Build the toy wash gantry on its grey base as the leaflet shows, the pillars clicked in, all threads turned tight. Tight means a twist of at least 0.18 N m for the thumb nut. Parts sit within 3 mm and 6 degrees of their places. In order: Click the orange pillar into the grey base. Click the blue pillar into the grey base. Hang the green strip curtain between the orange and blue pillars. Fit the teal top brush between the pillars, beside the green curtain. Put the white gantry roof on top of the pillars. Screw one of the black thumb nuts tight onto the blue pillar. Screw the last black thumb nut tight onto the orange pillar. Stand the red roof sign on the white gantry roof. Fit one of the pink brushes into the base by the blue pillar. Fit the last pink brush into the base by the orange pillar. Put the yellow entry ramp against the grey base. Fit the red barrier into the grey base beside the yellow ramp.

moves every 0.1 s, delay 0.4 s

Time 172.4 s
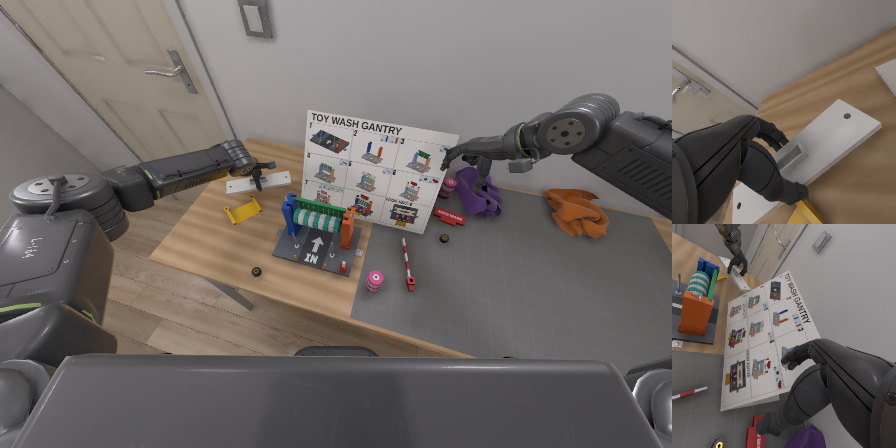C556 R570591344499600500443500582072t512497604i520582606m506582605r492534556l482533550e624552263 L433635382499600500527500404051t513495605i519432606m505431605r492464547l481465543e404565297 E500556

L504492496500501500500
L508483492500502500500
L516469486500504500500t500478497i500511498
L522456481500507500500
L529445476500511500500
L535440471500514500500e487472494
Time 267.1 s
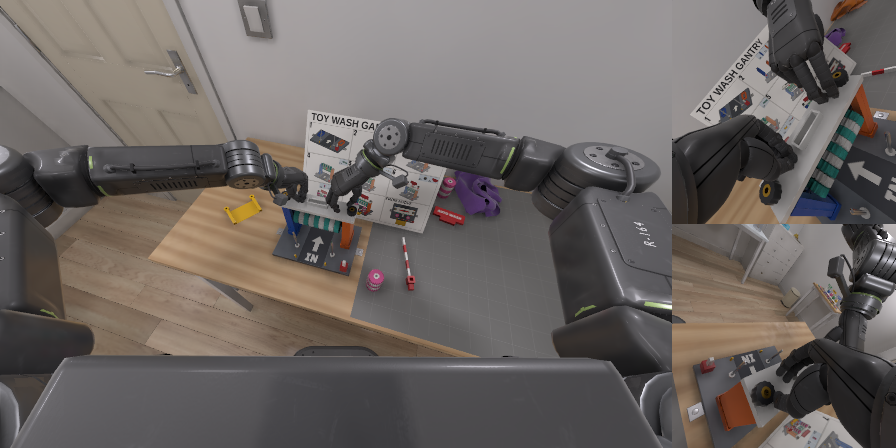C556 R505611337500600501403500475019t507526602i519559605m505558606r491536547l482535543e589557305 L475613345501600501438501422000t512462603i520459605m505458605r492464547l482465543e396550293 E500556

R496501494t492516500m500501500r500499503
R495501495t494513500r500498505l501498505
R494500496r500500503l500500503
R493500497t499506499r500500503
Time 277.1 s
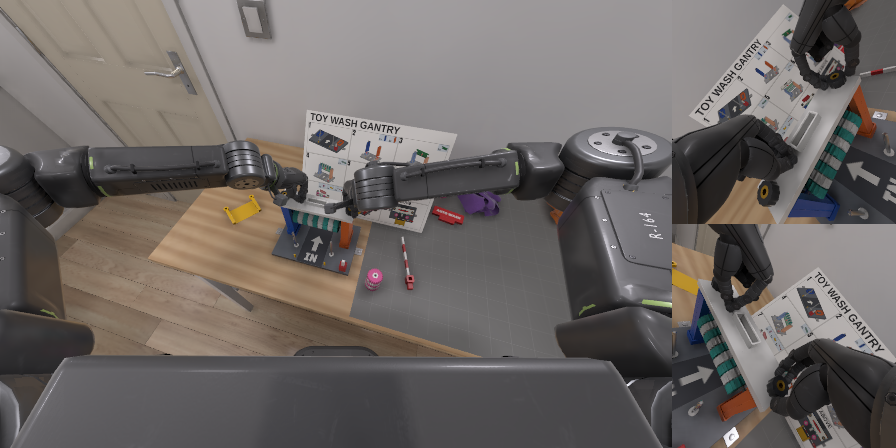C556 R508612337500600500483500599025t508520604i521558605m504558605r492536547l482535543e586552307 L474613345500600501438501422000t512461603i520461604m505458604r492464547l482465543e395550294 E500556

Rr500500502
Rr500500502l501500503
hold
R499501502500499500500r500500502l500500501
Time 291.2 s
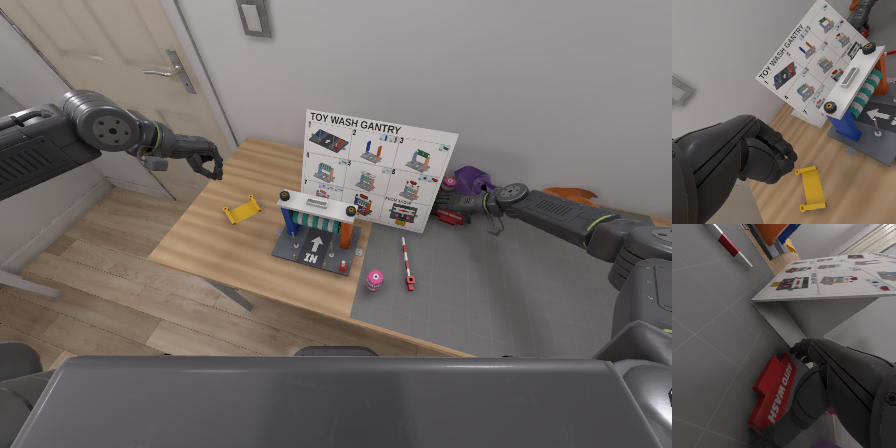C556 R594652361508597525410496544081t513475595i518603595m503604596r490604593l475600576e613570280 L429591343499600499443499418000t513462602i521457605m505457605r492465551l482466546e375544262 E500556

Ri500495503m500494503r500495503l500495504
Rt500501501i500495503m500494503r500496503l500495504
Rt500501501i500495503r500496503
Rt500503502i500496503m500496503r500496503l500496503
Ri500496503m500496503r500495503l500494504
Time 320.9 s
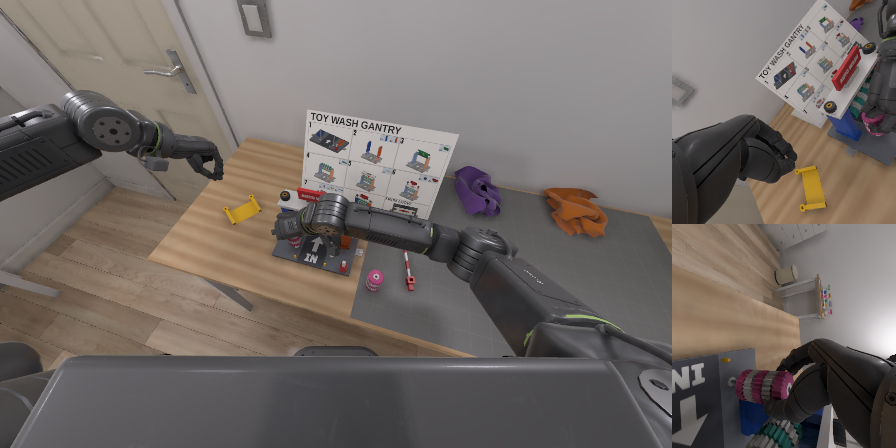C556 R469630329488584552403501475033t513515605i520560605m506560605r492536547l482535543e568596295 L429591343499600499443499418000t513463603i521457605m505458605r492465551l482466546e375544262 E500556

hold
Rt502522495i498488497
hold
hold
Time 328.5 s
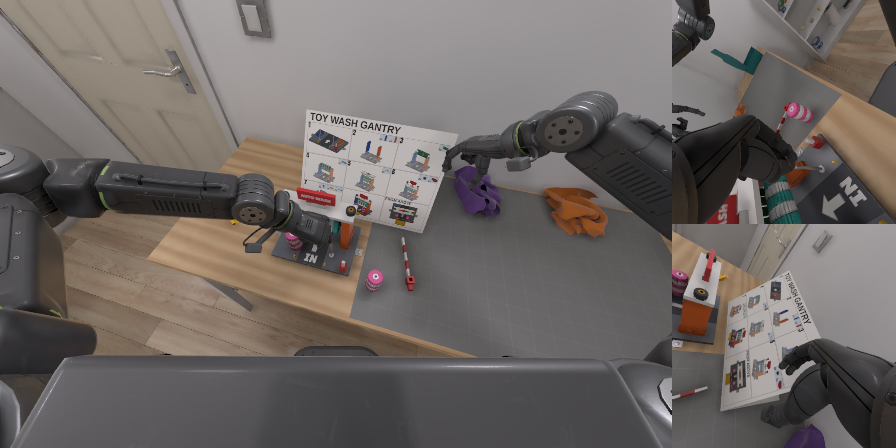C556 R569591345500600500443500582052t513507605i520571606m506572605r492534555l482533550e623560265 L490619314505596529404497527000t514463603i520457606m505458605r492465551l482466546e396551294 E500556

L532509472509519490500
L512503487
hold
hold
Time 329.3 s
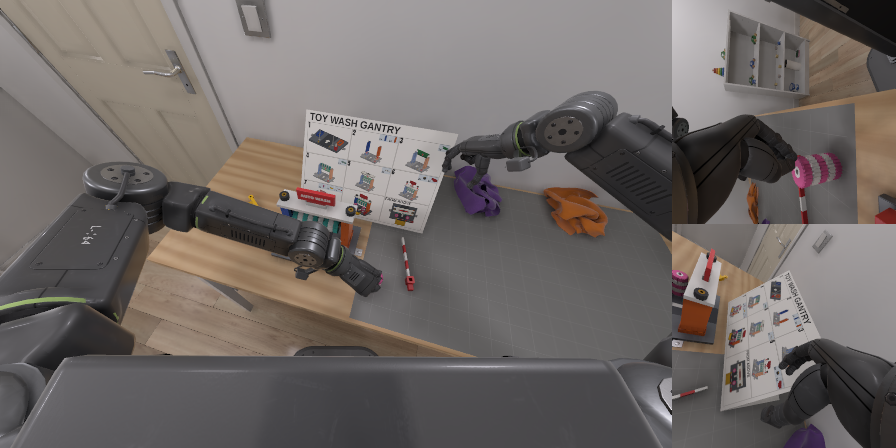C556 R569591344500600500443500582052t513507605i520571606m506572605r492534555l482533550e623560264 L519631297544582537436500576000t514463603i520457606m505458605r492465551l482466546e418567305 E500556

L501502500t500527502i501475501m501475501r500502503l500501502
L501504501t500531501i500475501m500472500l500502503
L502505501i499480499m500479499r500501503l500501502
L502506501i498490499
L503506502t499504499i499495499m500496499l500499501
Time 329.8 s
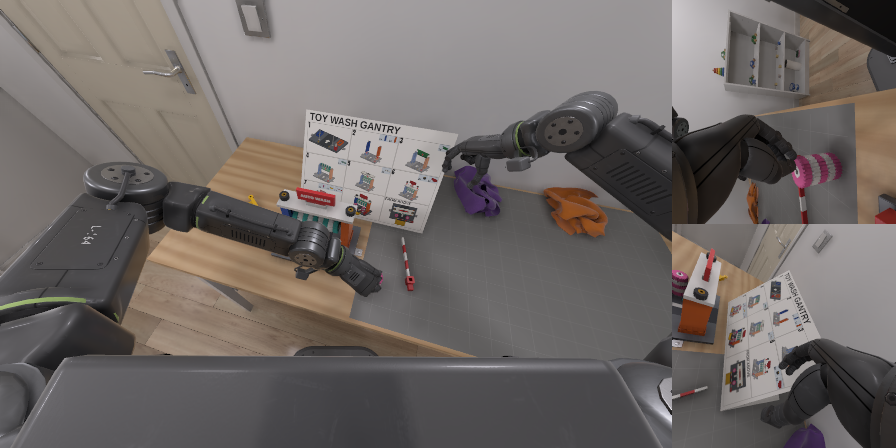C556 R569591344500600500443500582052t513507605i520571606m506572605r492534555l482533550e623560264 L520632297544582537436500576013t514473605i522447607m506448607r492465552l482467547e419567305 E500556

L503506502t499501500
L503506502
L503506502500499500500
L503507502
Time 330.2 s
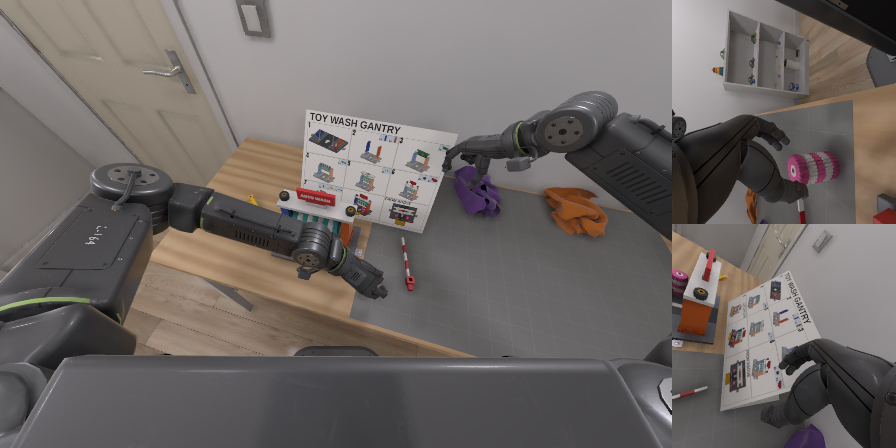C556 R569591344500600500443500582052t513507605i520571606m506572605r492534555l482533550e623560264 L521634298544582537435500576055t514495604i520427606m506427606r492466555l482468549e420568305 E500556

L503507502
L503506502
L503506502
L502505501
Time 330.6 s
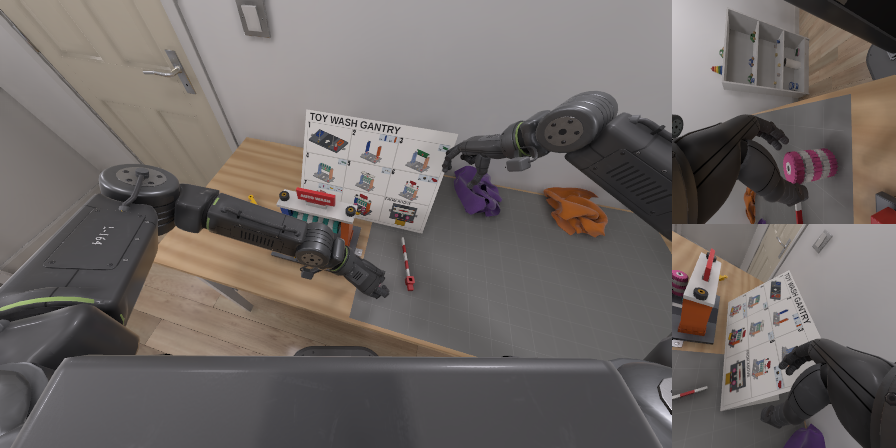C556 R569591344500600500443500582052t513507605i520571606m506572605r492534555l482533550e623560264 L522636299543582537435500576056t513495605i520426606m506427605r492466555l482467550e421569306 E500556

L502505501
L501504501
L501503500
hold
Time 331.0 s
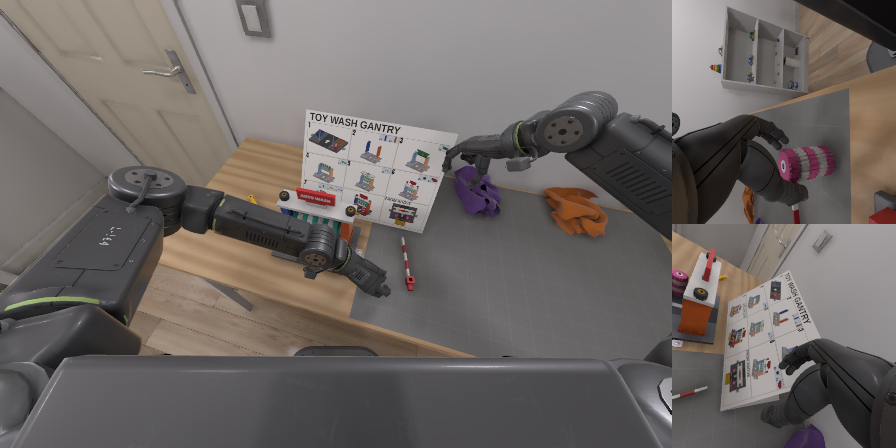C556 R569591344500600500443500582052t513507605i520571606m506572605r492534555l482533550e623560264 L523639300543582537435500576056t513495605i520426606m506427605r492466555l482467550e423570306 E500556

hold
hold
hold
hold
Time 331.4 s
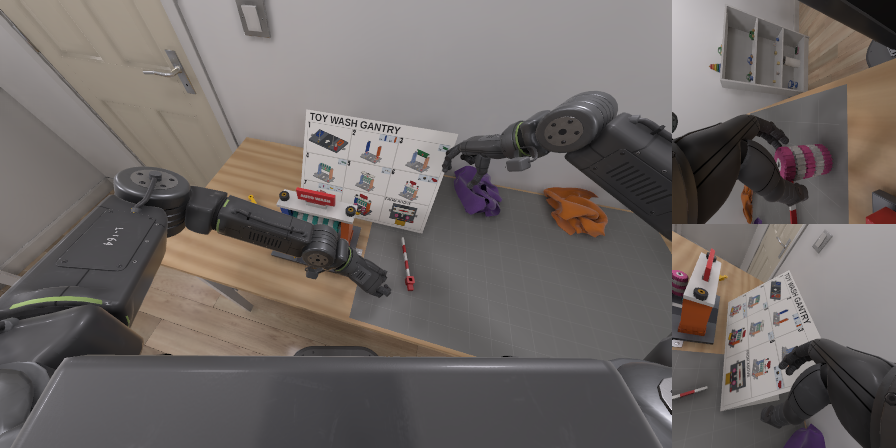C556 R569591344500600500443500582052t513507605i520571606m506572605r492534555l482533550e623560264 L524640300543582537435500576056t513495605i520426606m506427605r492466555l482467550e424571306 E500556

hold
L498499499
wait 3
Lt500498500i500502500m500503500
Lt500495500i500504500m500505500
hold
Lt500496500i500504500m500505500
Lt500496500i500505500m500505500
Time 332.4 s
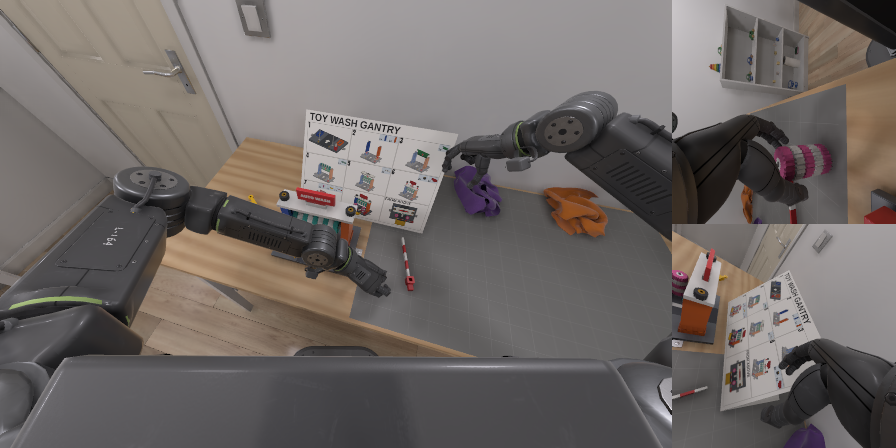C556 R569591344500600500443500582052t513507605i520571606m506572605r492534555l482533550e623560264 L524640300543582537435500576056t513495605i520426606m506427605r492466555l482467550e424571306 E500556

Lt500496500m500505500
Lt500496500i500505500m500505500
Lt500496500i500505500m500505500
Lt500496500i500506500m500505500
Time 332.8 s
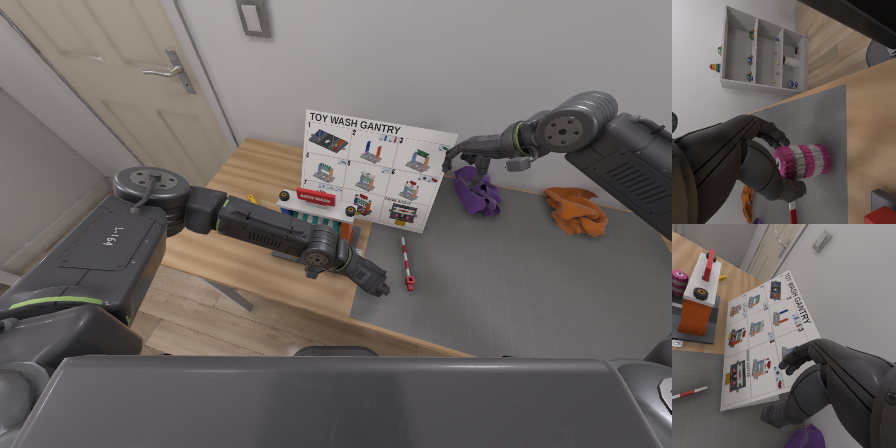C556 R569591344500600500443500582052t513507605i520571606m506572605r492534555l482533550e623560264 L524640301543582537435500576046t513490605i520431606m506432605r492466555l482467550e424571306 E500556

Lt500501500i500506500m499500500
Lt500499500i500501500m500501500
Lt500491499i499504499m500504499
Lt501481496i499507498m500508498r500500498l500500498
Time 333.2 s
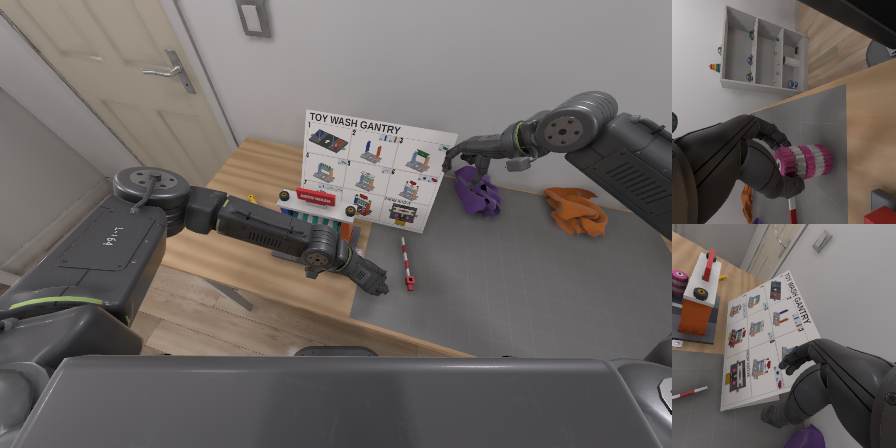C556 R569591344500600500443500582052t513507605i520571606m506572605r492534555l482533550e623560264 L524640301543582537435500576036t513487605i520438606m506438605r492466555l482467550e424571306 E500556

Lt501480496i499509498m500508498l501500498
L499498498t501480496i499510498m500510497r500500497
L499492498l501499498
L499484499t502480496r500500498
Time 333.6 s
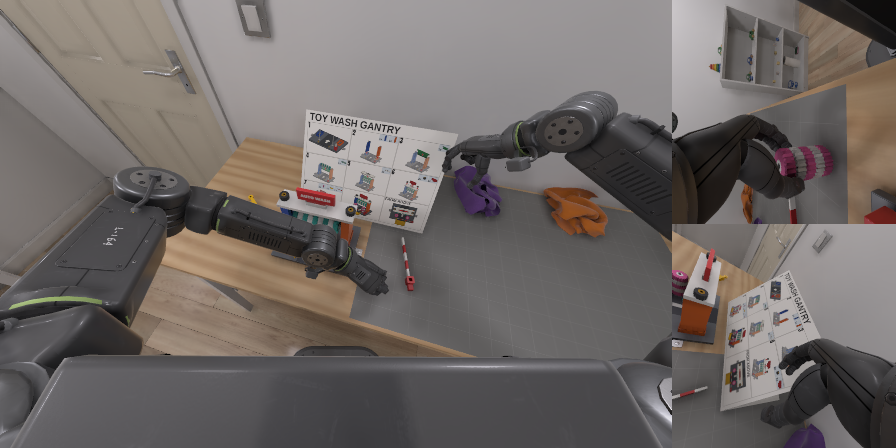C556 R569591344500600500443500582052t513507605i520571606m506572605r492534555l482533550e623560264 L524640300543582537435500576035t513486605i520439606m505439605r492466555l482467550e424571306 E500556

L496472501t502479495i499510498m499510497r500500498l500500498
L492461504r500500498l500500498
L486451509500499499500m499511497r500500498
L479445514500498500500t502478494i498511497m500511496r500500498l500500498
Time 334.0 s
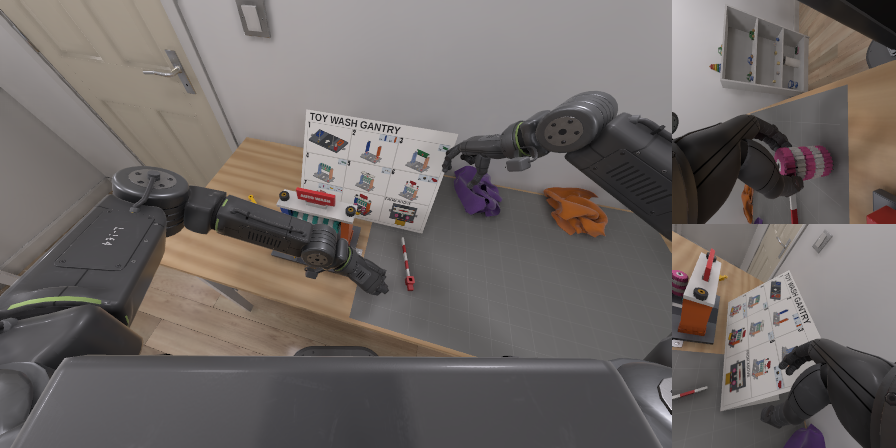C556 R569591344500600500443500582052t513507605i520571606m506572605r492534555l482533550e623560264 L524639300543582537435500576033t513485605i520440605m506439605r492466552l483467547e424571306 E500556

L470445520500497500500r500499498
L463450525500497500500
L456466531500497500500
L451482536499497500500
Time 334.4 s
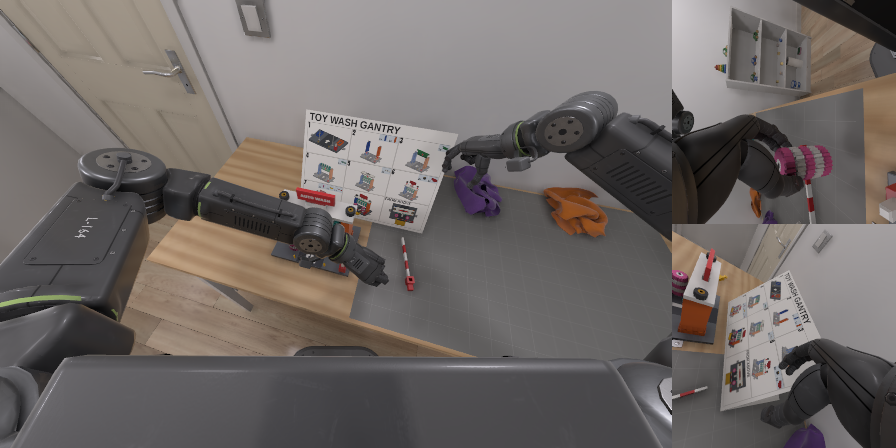C556 R569591344500600500443500582052t513507605i520571606m506572605r492534555l482533550e623560264 L520625303543582538434500575033t513485605i520440606m505439605r492466550l482466545e420563307 E500556

L452496535r499499499l500499499
L458504530500498500500
L472512519
L486516509
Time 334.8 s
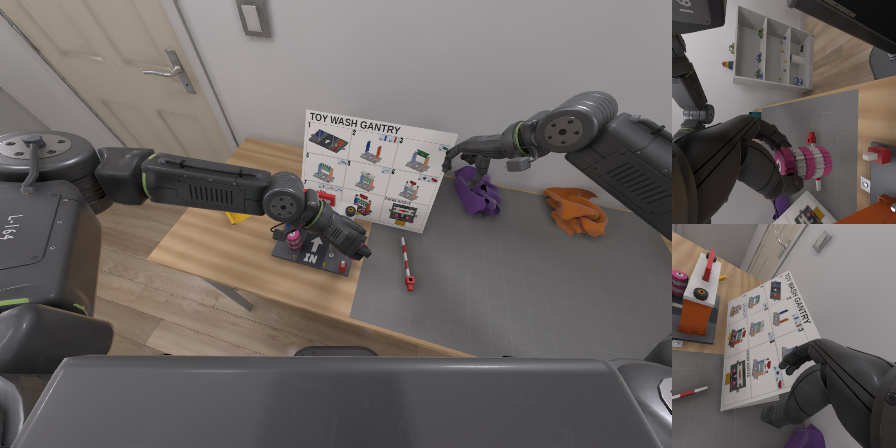C556 R569591344500600500443500582052t513507605i520571606m506572605r492534555l482533550e623560264 L506609314542582540431500573033t513485604i520440605m506440605r492466548l482467544e403553300 E500556

L496513502500500500500
hold
hold
hold
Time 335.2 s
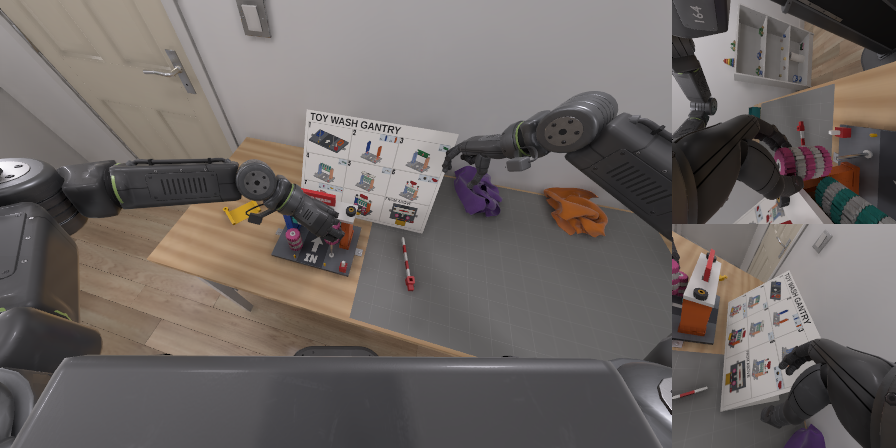C556 R569591344500600500443500582052t513507605i520571606m506572605r492534555l482533550e623560264 L495612321541582540430500572033t513485604i520440605m506440605r491465547l482466543e397556294 E500556

hold
L500500499
L500501499499500501500
L500503498
L500505498499499501500
L500506498e502499502
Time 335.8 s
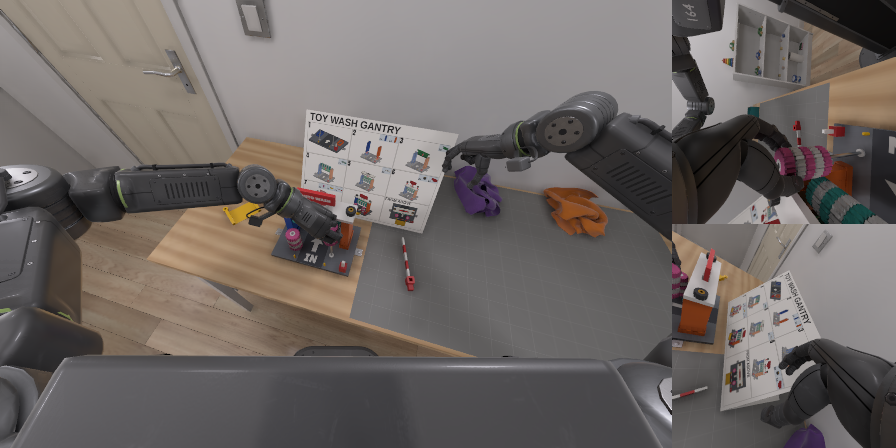C556 R569591344500600500443500582052t513507605i520571606m506572605r492534555l482533550e623560264 L495614322541582540430500572033t513485604i520440605m506440605r491465547l482466543e397558293 E500556

L500506499
L500506499
L500507499
L499506499
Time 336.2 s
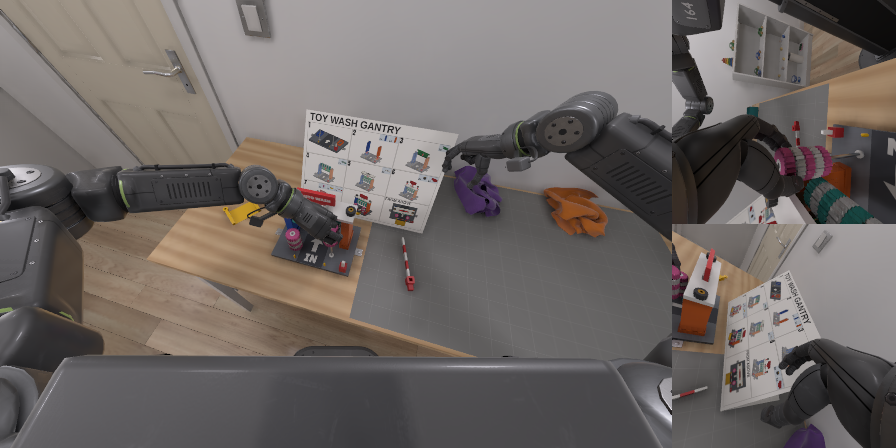C556 R569591344500600500443500582052t513507605i520571606m506572605r492534555l482533550e623560264 L495615321540583539430500572033t513485604i520440605m506440605r491465547l482466543e397559294 E500556

L499505499
hold
hold
hold
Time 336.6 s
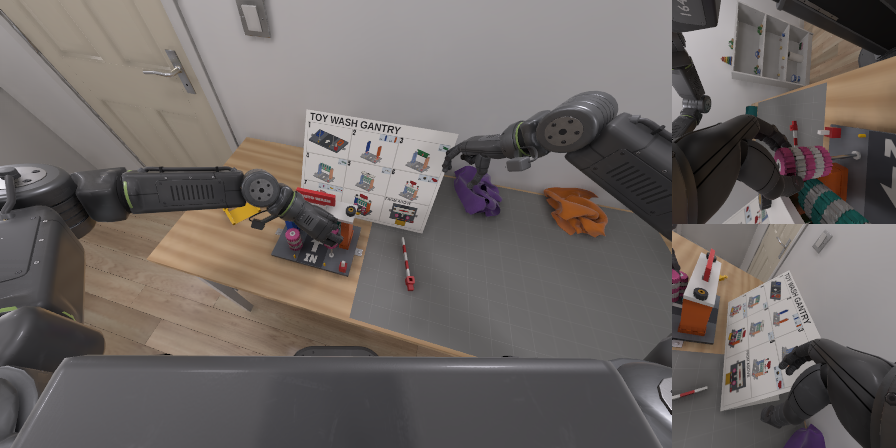C556 R569591344500600500443500582052t513507605i520571606m506572605r492534555l482533550e623560264 L495618321540583539430500571033t513485604i520440605m506440605r491465547l482466543e398559294 E500556

L500503499
L500507499499500500500
L500513499
L499518499
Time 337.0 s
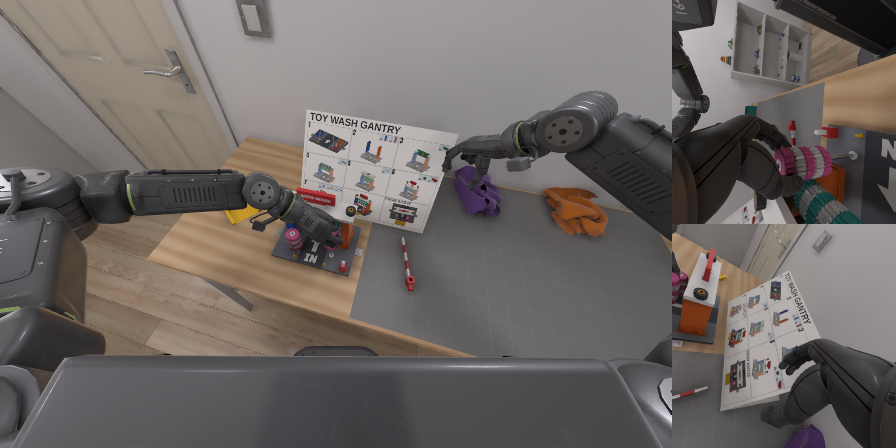C556 R569591344500600500443500582052t513507605i520571606m506572605r492534555l482533550e623560264 L495619321540583539430500571033t513485604i520440605m506440605r491465547l482466543e398560294 E500556

L499524498
L499528498500501500500
L500528498e507513502
L500525499e507512502
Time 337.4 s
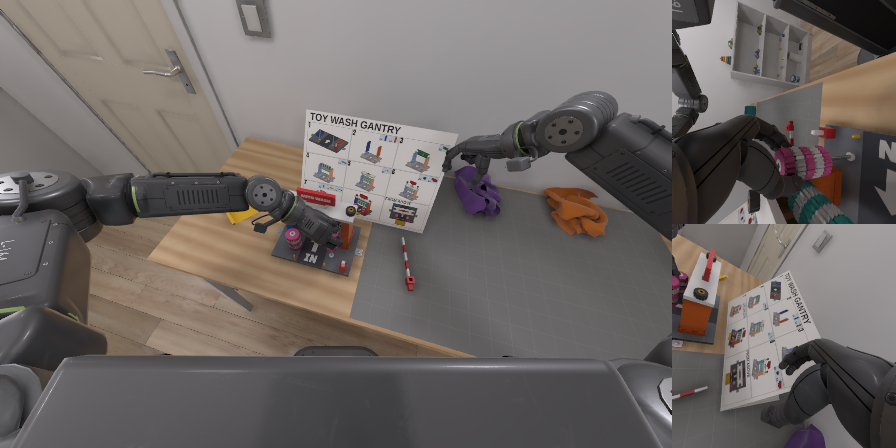C556 R569591344500600500443500582052t513507605i520571606m506572605r492534555l482533550e623560264 L495622321540583538430501571033t513485604i520440605m506440605r491465547l482466543e399561294 E500556

L500519499500500501500e505509501
L499514498e504508500
hold
hold
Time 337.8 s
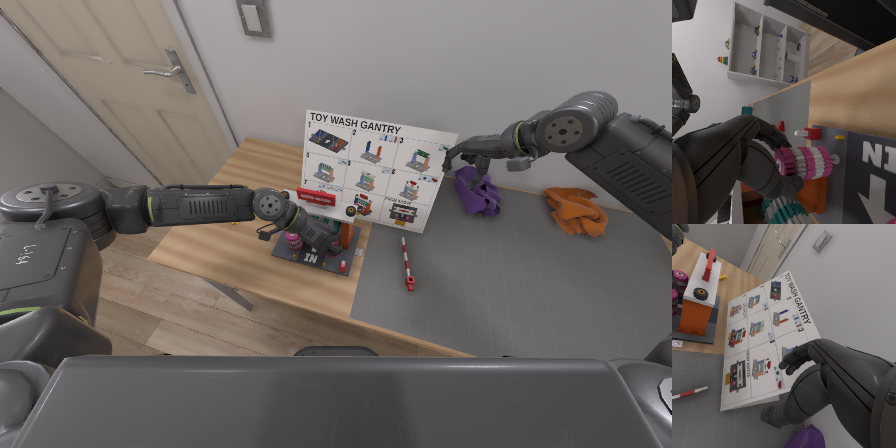C556 R569591344500600500443500582052t513507605i520571606m506572605r492534555l482533550e623560264 L495631321540583538430501572033t513485604i520440605m506440605r491465547l482466543e400566294 E500556

hold
L500500499t502483497i500508499m499508498r500499499
Lt501494499i500503499m500503499r500499500
Lt500501500i500499500m500499500r500501500
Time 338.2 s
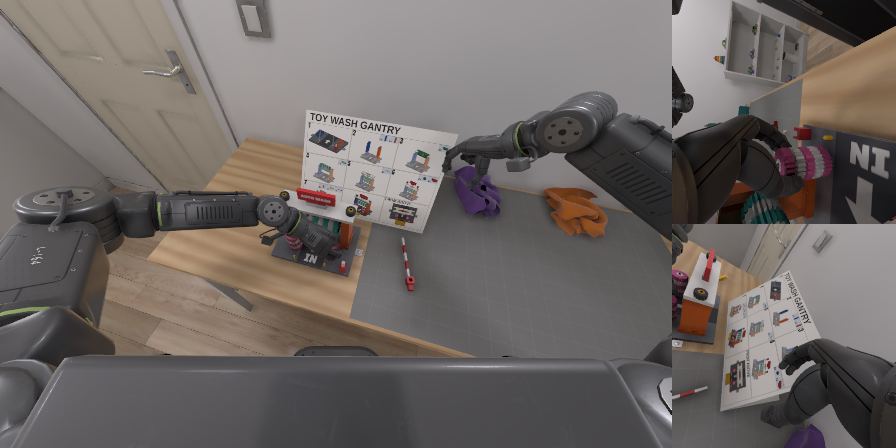C556 R569591344500600500443500582052t513507605i520571606m506572605r492534555l482533550e623560264 L495636321540584538430501572033t513485604i520440605m506440605r491465547l482466543e401569295 E500556

Lt500501500i499498500r500501500
Lt500501500i500498500m500498500
Lt500502500i500498500m500498500
Lt500505500i500494500m500493500r500500501l500500501
Lt500507500i500491500m500491500r500501503l500501503
L499499499t500505500
Lt500502500r500501505l500501505
Lr500500504
hold
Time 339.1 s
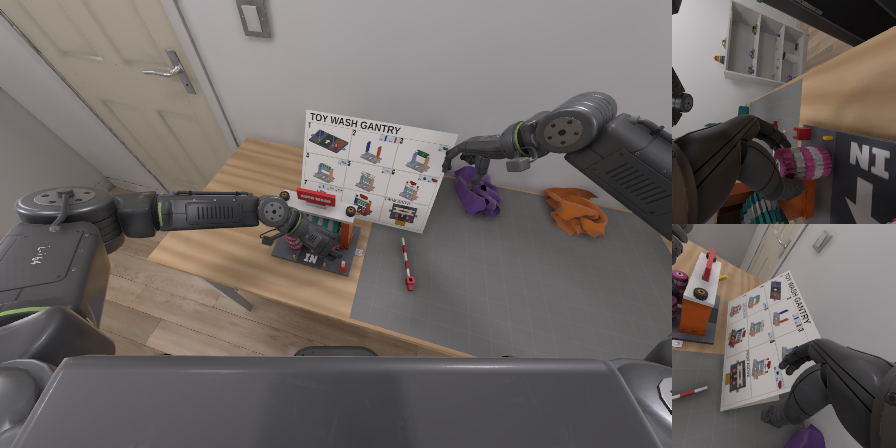C556 R569591344500600500443500582052t513507605i520571606m506572605r492534555l482533550e623560264 L495636321540584538430501572044t512490604i520435605m505434605r492465548l482466543e402569295 E500556

Lr500500503
Lr500500502l501500501
L499498498
L496493496
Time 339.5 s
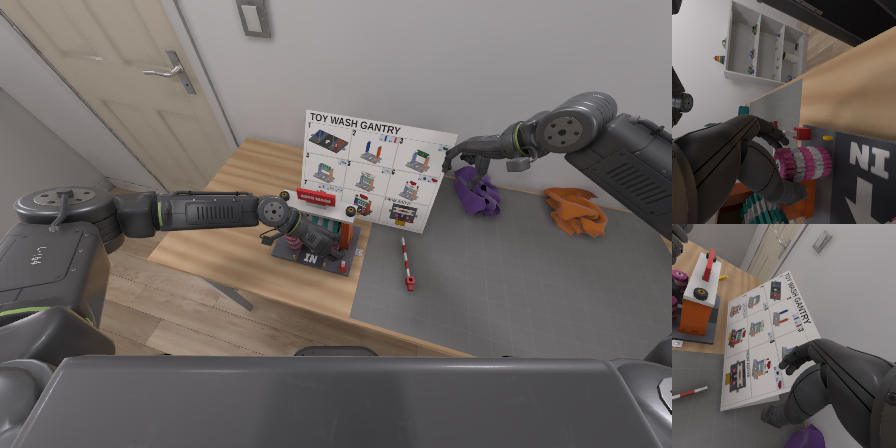C556 R569591344500600500443500582052t513507605i520571606m506572605r492534555l482533550e623560264 L495636321540584538430501572053t512494604i520429605m505429605r492466553l482467548e402569295 E500556

L492486492l500500501
L485478485499497500500
L476474478497493500500
L464481472494488500500
L453492473492483500500e459484460
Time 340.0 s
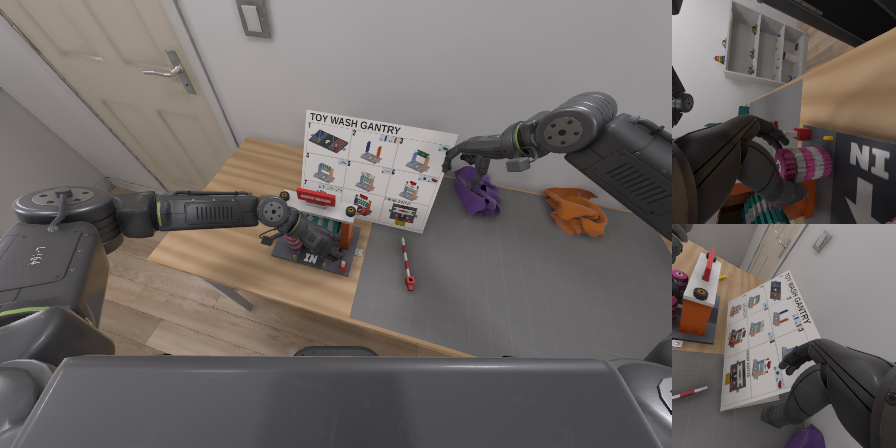C556 R569591344500600500443500582052t513507605i520571606m506572605r492534555l482533550e623560264 L495636321540584538430501572053t512494604i520429605m505428605r492466555l482467549e401569294 E500556

L445500486490479500500
L442502502488476500500
L443502516487474500500
L446501524487473501500
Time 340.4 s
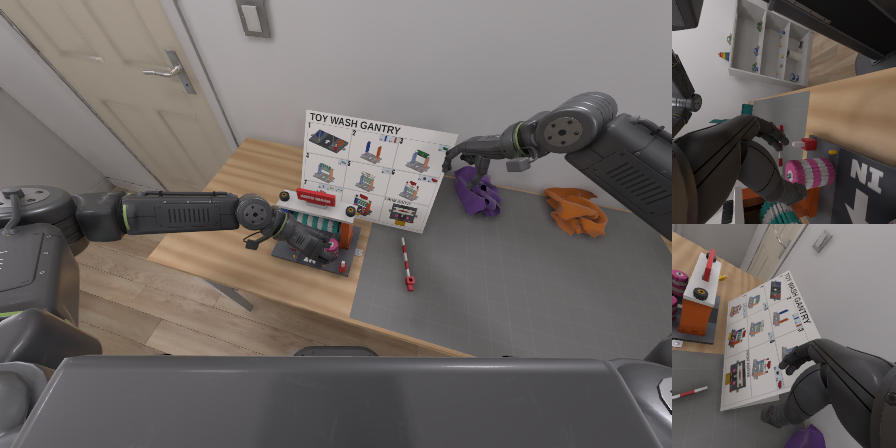C556 R569591344500600500443500582052t513507605i520571606m506572605r492534555l482533550e623560264 L486628313536585538424503565053t512494604i520429605m505428605r492466555l482467550e389562285 E500556

L449500528487472501500
L452500529487472501500
L453500530487472501500e494493489
L454501532488472501500e496491494
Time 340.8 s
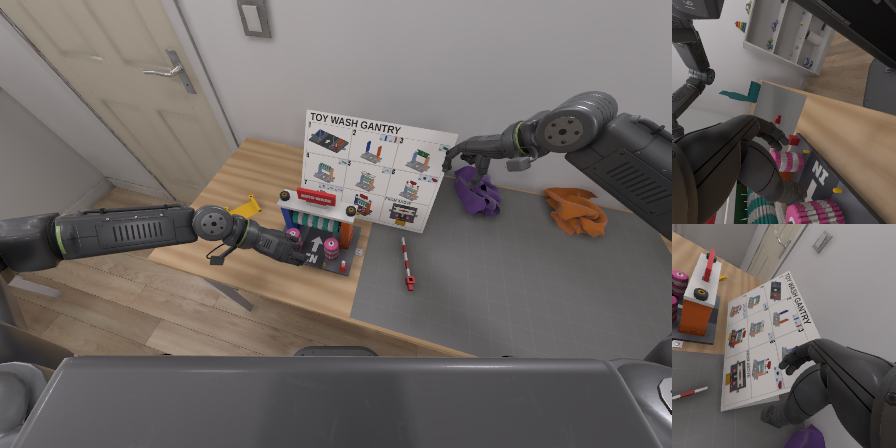C556 R569591345500600500443500582052t513507605i520571606m506572605r492534555l482533550e623560265 L466629314526590535409511540053t512494604i520429605m505428605r492466555l482467550e379559271 E500556

L455501535488472501500
L457502538488472501500
L459504541488472501500
L461506546488473501500
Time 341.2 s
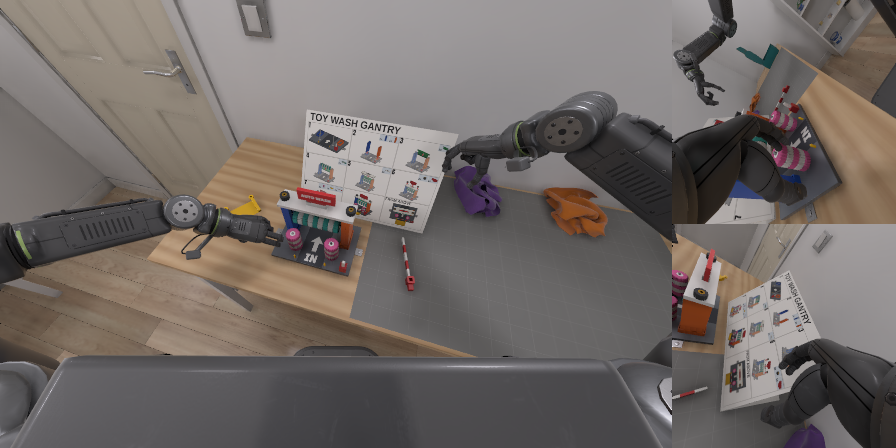C556 R569591345500600500443500582052t513507605i520571606m506572605r492534555l482533550e623560265 L449629324515595526401514506053t512494604i520429605m505428605r492466555l482467550e377557265 E500556

L465509552489474501500
L469512556490476501500
L474515554492480501500e525510539
L479518548494485501500
